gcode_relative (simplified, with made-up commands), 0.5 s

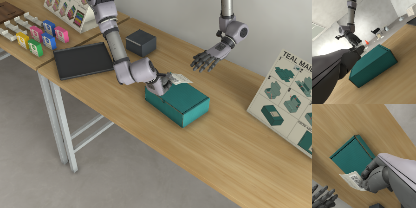R -64 -60 986, -50 83 -24, 12 -21 -97, 0, tips 15 41 124, 21 52 125, 5 51 126, -12 43 55, -28 41 51. L -120 152 928, 10 -37 -92, -25 89 -38, 29, tips 56 -104 74, 30 -143 97, 5 -153 102, -20 -144 98, -44 -122 85. Base. Camera 963 -627 1915, -67 33 -67, 44 90 0

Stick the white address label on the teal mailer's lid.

T2 G91 G1 X-10.5 Y-10.4 Z-18.5 A0.2 B0.1 C0.3 S29.3
